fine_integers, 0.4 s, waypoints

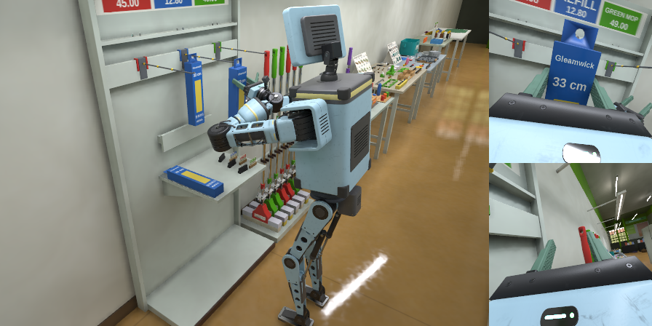R 575 -255 478, 27 -75 60, -94 -34 0, 60. L 411 86 543, 94 -1 35, -1 -100 0, 74. Base. Camera -540 1418 961, 51 -73 -46, -82 -57 0
57486,-25455,47775,8735,-6207,17602,6019,41108,8640,54345,17843,-151,25771,7351,0,0,0

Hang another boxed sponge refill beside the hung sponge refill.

57469,-25455,47752,8734,-6209,17602,6019,55000,8376,54046,18776,-85,25162,7115,13,10,-1
